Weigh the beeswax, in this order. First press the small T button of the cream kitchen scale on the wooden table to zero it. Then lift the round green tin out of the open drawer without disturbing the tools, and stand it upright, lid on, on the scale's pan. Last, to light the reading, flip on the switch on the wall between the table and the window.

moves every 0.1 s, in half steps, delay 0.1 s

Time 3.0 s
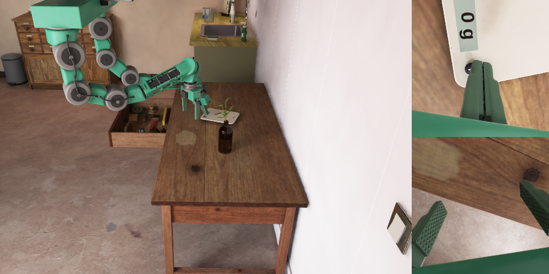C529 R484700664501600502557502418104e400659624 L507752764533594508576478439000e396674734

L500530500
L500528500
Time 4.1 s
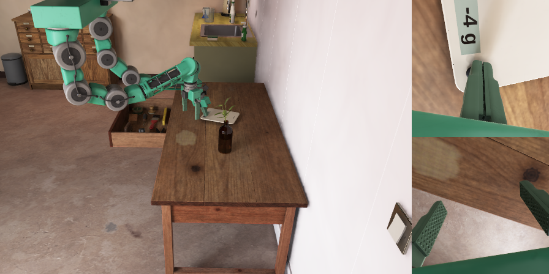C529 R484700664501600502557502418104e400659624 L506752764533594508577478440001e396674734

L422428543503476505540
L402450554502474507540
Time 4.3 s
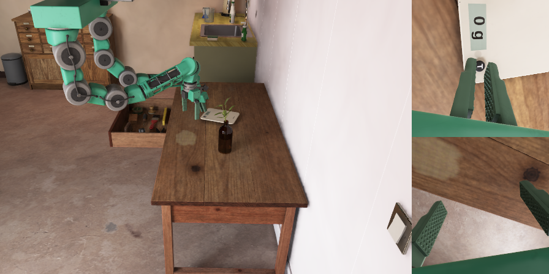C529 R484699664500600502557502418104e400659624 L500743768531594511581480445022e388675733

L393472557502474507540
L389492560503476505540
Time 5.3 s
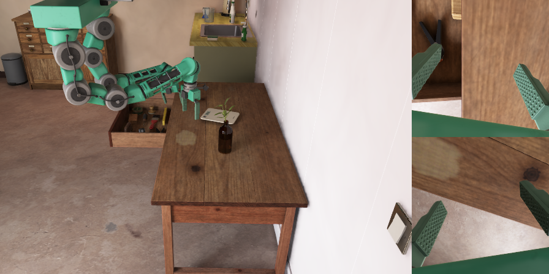C529 R484700664500600502557502418104e400659624 L449741795516596524597488481104e363677724

L393530555503478505500
L393530555503478505500
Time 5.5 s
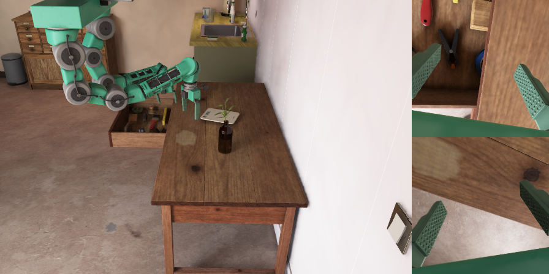C529 R484700664500600502557502418104e400659624 L439744801512596526599490489104e361677721

L394532558503480505500
L395534556503478505500
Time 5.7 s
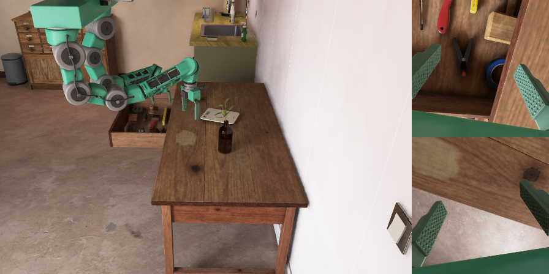C529 R484700664500600502557502418104e400659624 L428747807509596527600491496104e360677719

L393536555503478505500
L393534555505476506500
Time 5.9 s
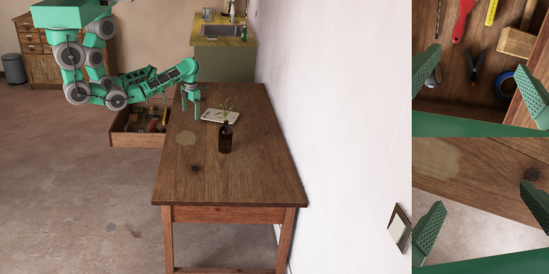C529 R484700664500600502557502418104e400659624 L415751813505596529600493506104e360678717

L393534555502476507500
L393534555502476507500
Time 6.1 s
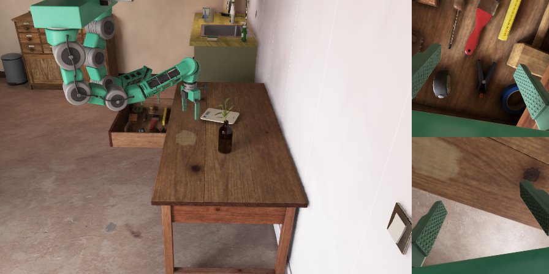C529 R484700664500600502557502418104e400659624 L405754819501595530599495513104e362678717

L394534558503476505500
L395534556505476506500
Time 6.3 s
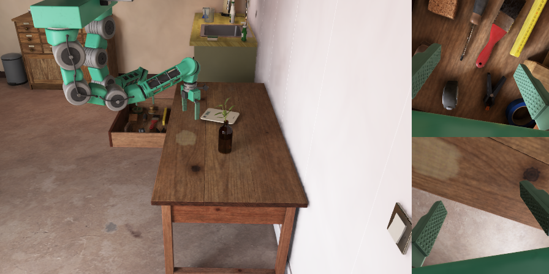C529 R484700664501600502557502418104e400659624 L394758824497595530598497521104e363679719

L396534554505476506500
L401532551502478507500
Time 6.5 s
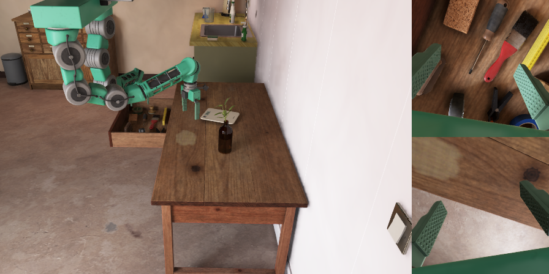C529 R484700664501600502557502418104e400659624 L386760828494595531596497527104e364679720

L410528548503480505500
L433520536503486505500
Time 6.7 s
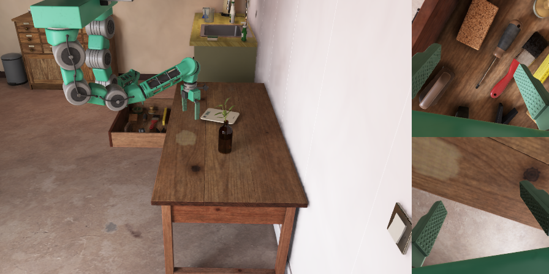C529 R484700664501600502557502418104e400659624 L377764833490595531594499534104e365680724

L458512521501492502500
L483508509
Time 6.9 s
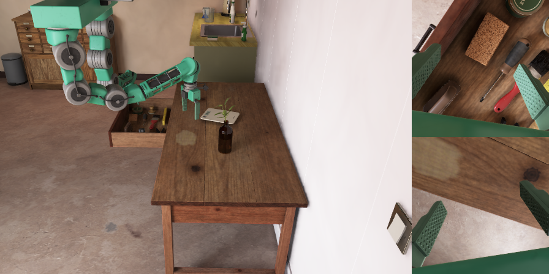C529 R484700665500600502557502418104e400659624 L369766837487594531592499540104e366680727

L494502505500498500500
hold
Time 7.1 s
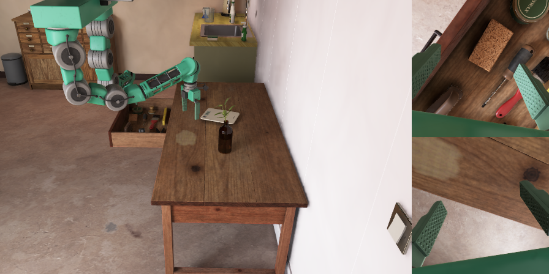C529 R484700664501600502557502418104e400659624 L366767839486594531591500541104e366680729

hold
hold
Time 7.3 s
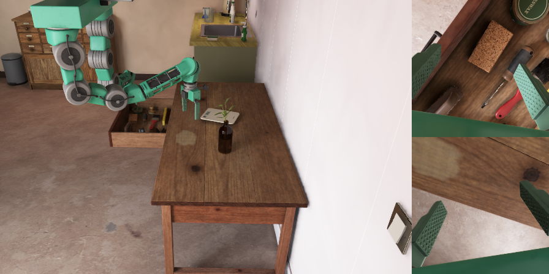C529 R484700664501600502557502418104e400659624 L366767839486594531591500541104e366680729

hold
B500501500
B502508500
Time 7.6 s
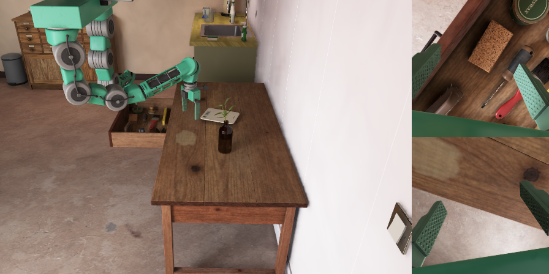C529 R484700664501600502557502418104e400659624 L367767839486594531591500541104e366680729

B504522500
B507537500
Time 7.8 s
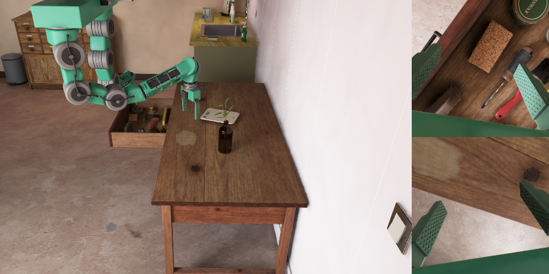C529 R484700667500600502557501418104e401659628 L367768840486594530591500541104e367680732

L502494513502500501500 B509550500
B511557500
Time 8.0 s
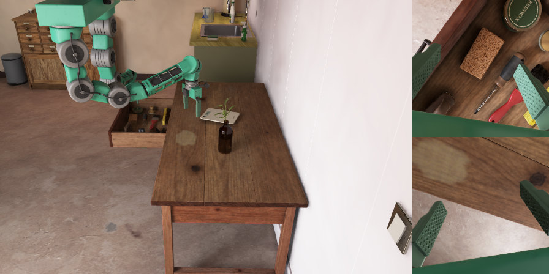C529 R486700677501600502557502418104e403659637 L369767852486594531591500541104e369680742

B511559500
B510554501
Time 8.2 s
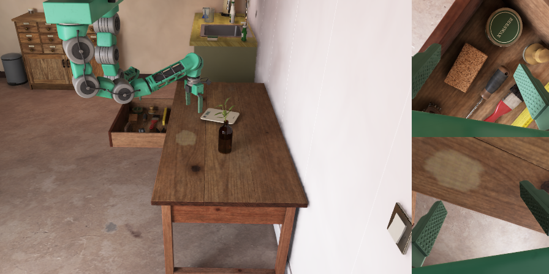C529 R489700690501600502557502418104e405659650 L372767864486594531591500541104e371680754

B508545501
B506533500
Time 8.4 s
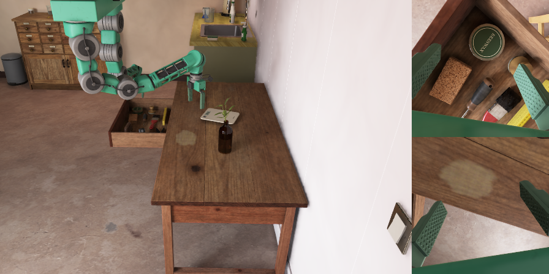C529 R491700701501600502557502418104e407659660 L374766875486594531591500541104e373680764

B503517500
hold
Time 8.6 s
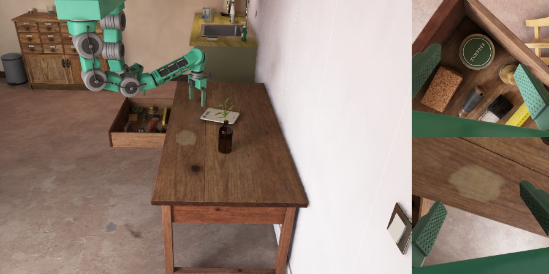C529 R492700706501600503557502418104e408659664 L375766880486594531591500541104e374680769

hold
hold
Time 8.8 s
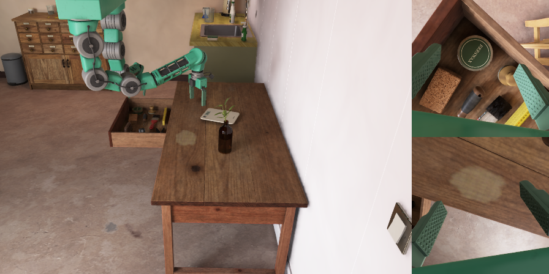C529 R492700704500600502557501418104e408659664 L374767878486594531591500541104e374680768

hold
hold
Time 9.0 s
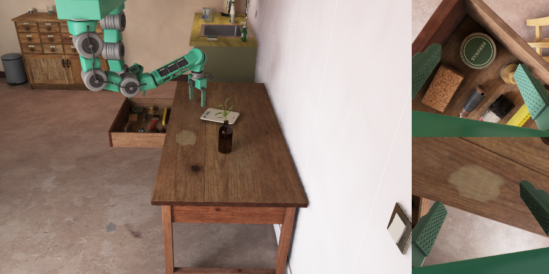C529 R492700704501600502557502418104e408659664 L374767878486594531591500541104e374680768

hold
hold
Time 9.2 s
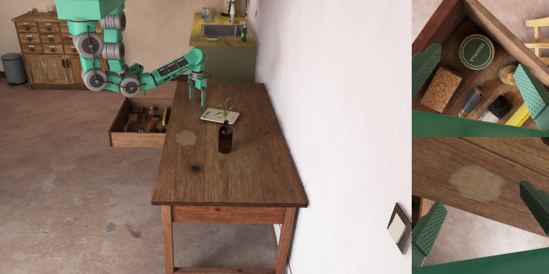C529 R492700704501600502557502418104e408659664 L374767878486594531591500541104e374680768

hold
L499510504
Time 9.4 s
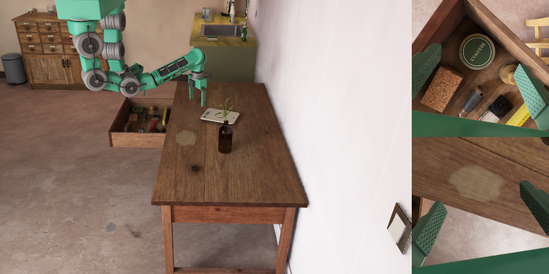C529 R492700704501600502557502418104e408659664 L374767878486594531591500541104e374680768

L496522505
L495546509
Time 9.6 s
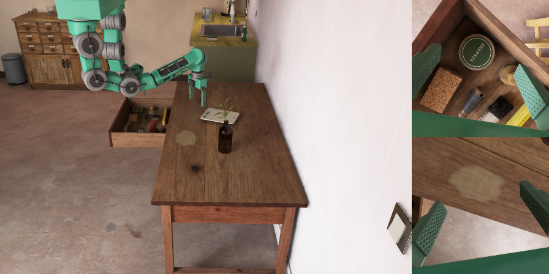C529 R492700704501600502557502418104e408659664 L374768878486594531591500541104e374680769

L493564515
L494582513
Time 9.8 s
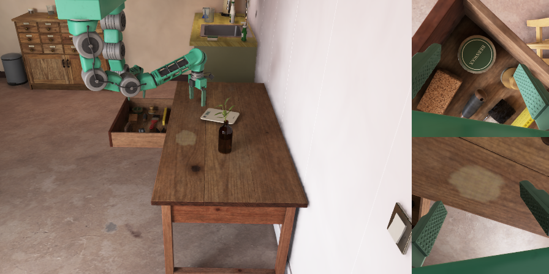C529 R492700704501600502557502418104e408659664 L373775880486594531591500541104e374681773

L495584509
L497580503
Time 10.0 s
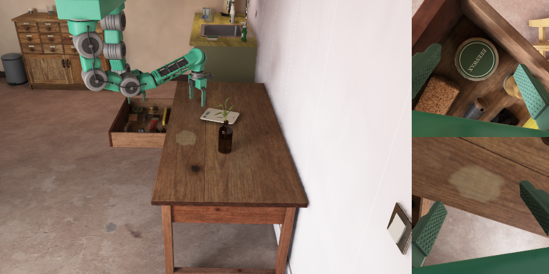C529 R492700704501600502557502418104e408659664 L373781881486594531591500541104e374681775

L498570499
L500556500
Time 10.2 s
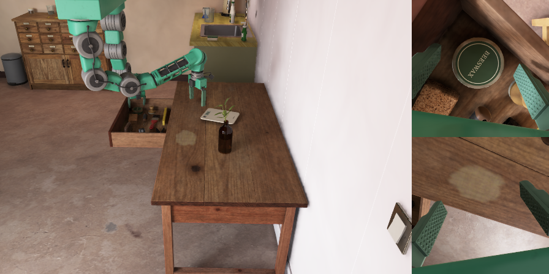C529 R492700704501600502557502418104e408659664 L373789881486594531591500541104e375681779

L500546500
L500538500
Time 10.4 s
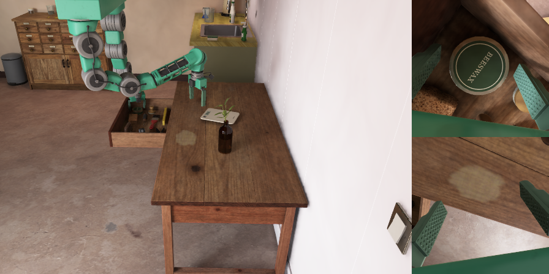C529 R492700704501600502557502418104e408659664 L373795881486594531591500542104e375681784

L500528500
L500516500
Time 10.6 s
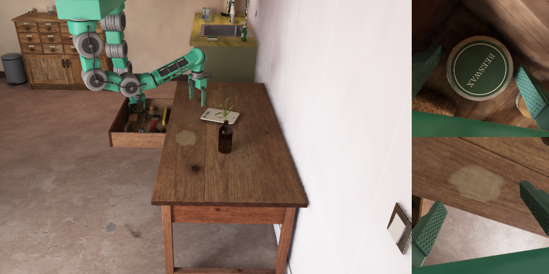C529 R492700704501600502557502418104e408659664 L373798881486594531591500542104e375681786

hold
hold
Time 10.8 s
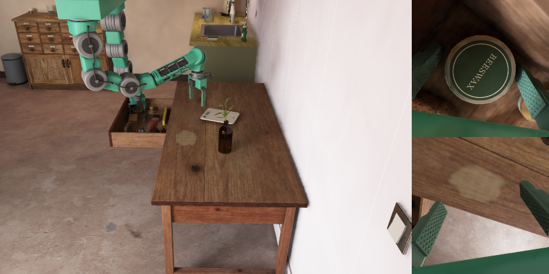C529 R492700704501600502557502418104e408659664 L373799881486594531591500541104e375681788

L500500500
hold
L500500500500500500460
L500500500500500500460
L500500500500500500460
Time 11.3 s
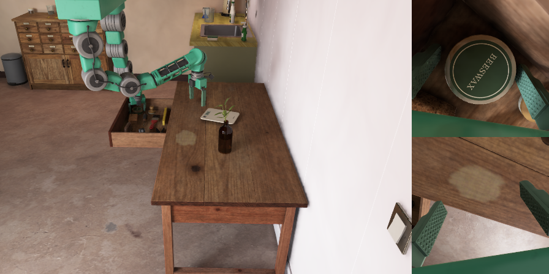C529 R492700704501600502557502418104e408659664 L373799881486594531591500541104e376681788

hold
L500500500500500500460
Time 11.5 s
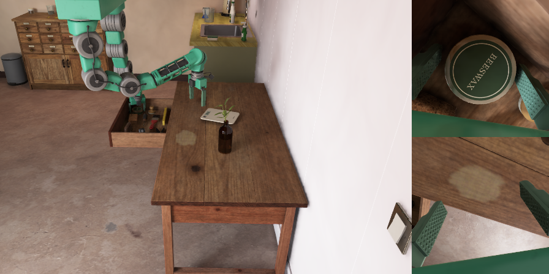C529 R492700704501600502557502418104e408659664 L373799881486594531591500541098e376681788

L500500500500500500460
L500500500500500500460
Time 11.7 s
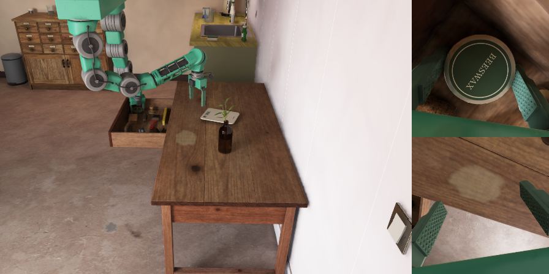C529 R492700704501600502557502418104e408659664 L373799881486594531591500541084e376681788

L500500500500500500490
L500498500500500500490
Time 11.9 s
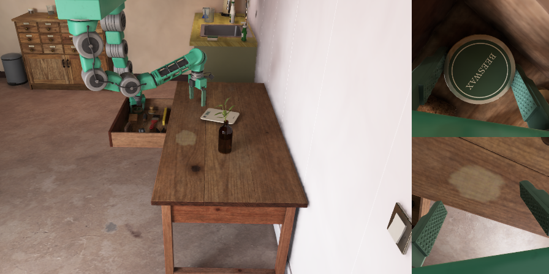C529 R492700704501600502557502418104e408659664 L373799881486594531591500541084e376681788

L500498500500500500490
hold
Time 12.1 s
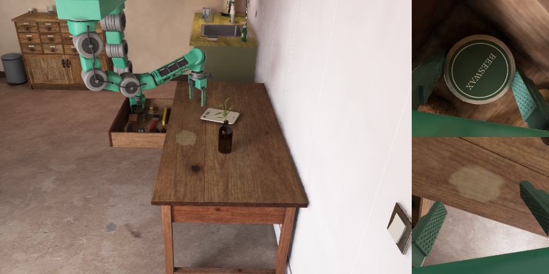C529 R492700704501600502557502418104e408659664 L373799881486594531591500541083e375681787

hold
L499494502
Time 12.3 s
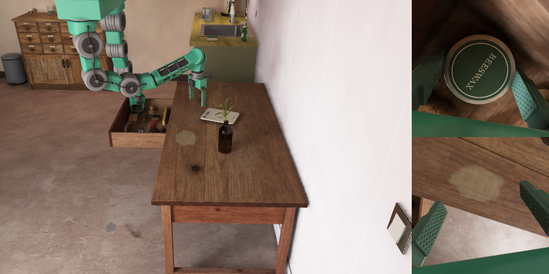C529 R492700704501600502557502418104e408659664 L373799881486594531591500541083e375681787

L500482500
L500458500
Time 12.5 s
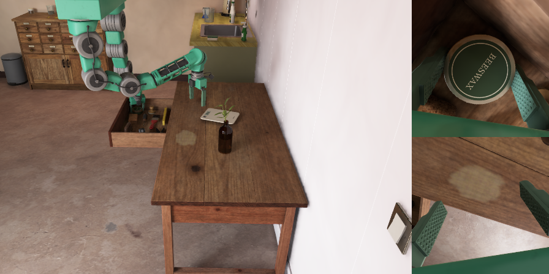C529 R492700704501600502557502418104e408659664 L373798881486594531591500541083e375681786

L500430500
L502404501
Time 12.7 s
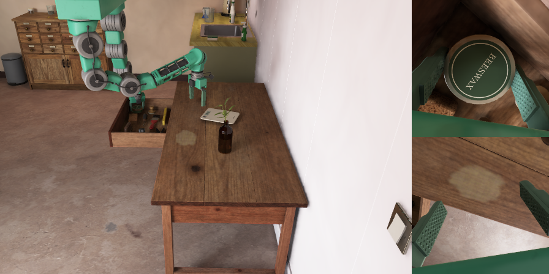C529 R492700704501600502557502418104e408659664 L373794881486594531591500541083e375681784

L505388497
L518386489500502500500
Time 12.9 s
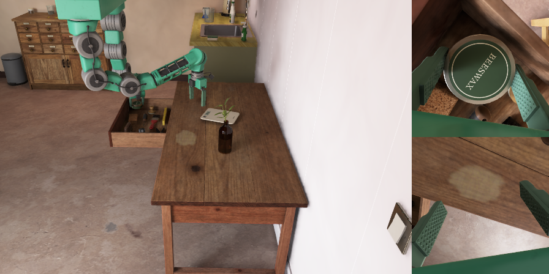C529 R492700704500600502557502418104e408659664 L373781881486594531591500541083e375681776

L537396476500510500500
L558414459500518500500
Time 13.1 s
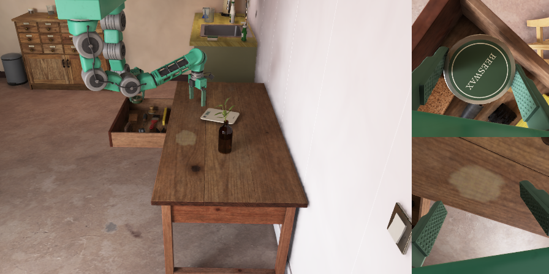C529 R492700704500600502557502418104e408659664 L376770879487594532592500539083e374681769

L579432447498524499500
L592450438498528499500
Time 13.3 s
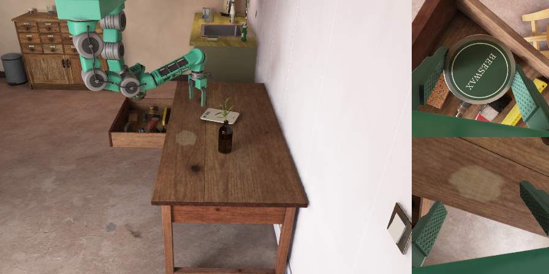C529 R492700704500600502557502418104e408659664 L383763874489594533595500532083e373680763

L597458436500530500500
L598462434500530500500
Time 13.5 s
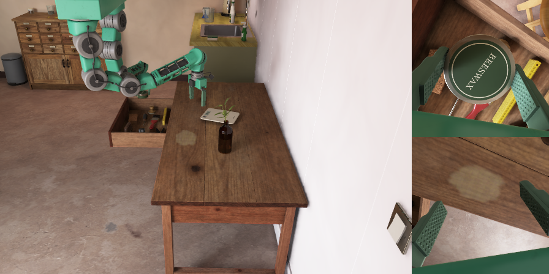C529 R492700704501600502557502418104e408659664 L390759869491594533597500525083e373680760

L598464434500530500500
L600464434498530499500
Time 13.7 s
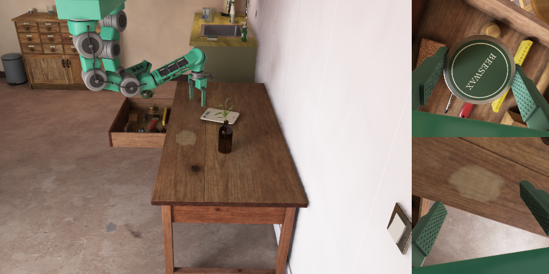C529 R492700704500600502557502418104e408659664 L402755861495594534599500513083e369678753

L599464436498530499500
L600464434498530499500
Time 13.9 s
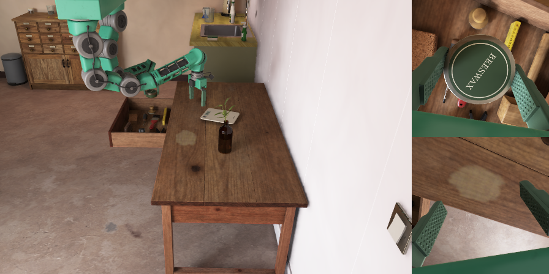C529 R492700704501600502557502418104e408659664 L409752856498594534600500506083e367678752

L598464432500530500500
L600464432501530498500
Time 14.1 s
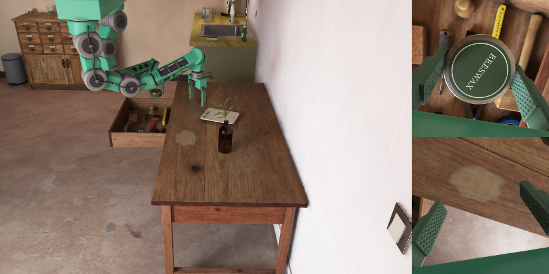C529 R492700704501600502557502418104e408659664 L418748850501594534600501496083e365677751

L598466432501530498500
L600468432498528499500
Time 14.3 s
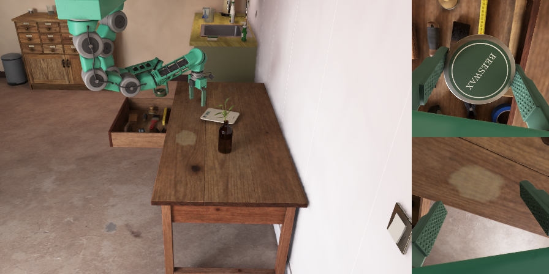C529 R492700704501600502557502418104e408659664 L428745843505594534599500486083e362676751

L603470431498530499500
L603474431498530499500
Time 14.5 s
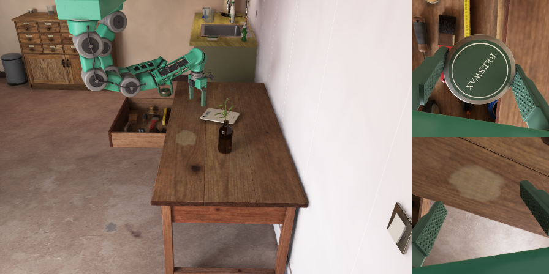C529 R492700704501600502557502418104e408659664 L440741835509594533597500474083e361676754

L601478430498530499500
L601482429500530500500
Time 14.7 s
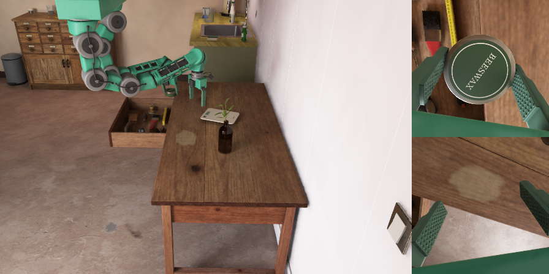C529 R492700704501600502557502418104e408659664 L449738828512594532593500464083e362676757

L603484429500530500500
L604488427500530500500
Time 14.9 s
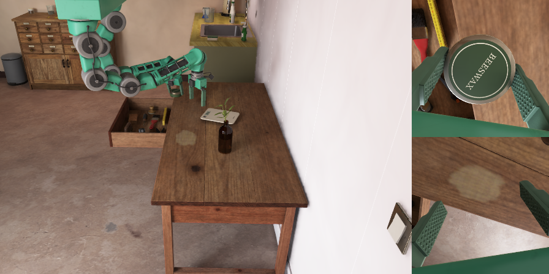C529 R492700704501600502557502418104e408659664 L457737823514594532590501457083e363676759

L603492429498530499500
L601496429499528498500
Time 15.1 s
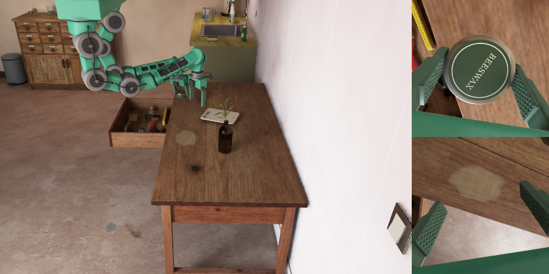C529 R492700704501600502557501418104e408659664 L469736814518594529584501446083e369677763

L601500429499528498500
L601502429500530500500
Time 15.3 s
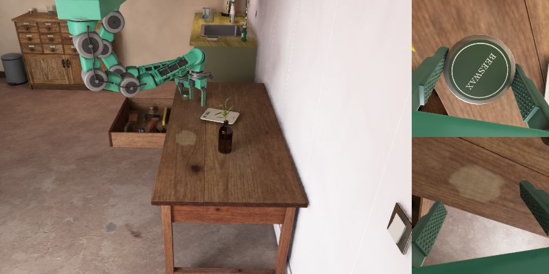C529 R492700704501600502557502418104e408659664 L477736809520594528581500441083e372677764

L601504429500530500500
L601502429498530499500
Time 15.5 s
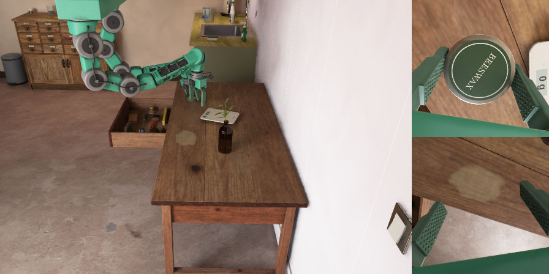C529 R492700704501600502557501418104e408659664 L486736802522594526574501433083e378677766

L602504427498528499500
L602504427498528499500
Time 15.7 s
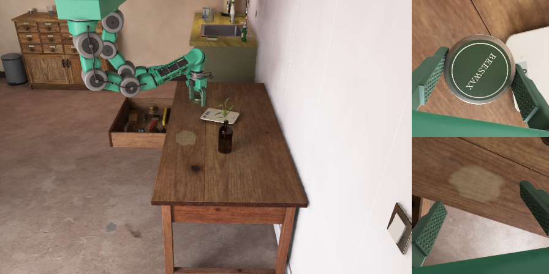C529 R492700704501600502557501418104e408659664 L496737795525594523567500426083e385677767

L601504429501528498500
L599506428501530498500
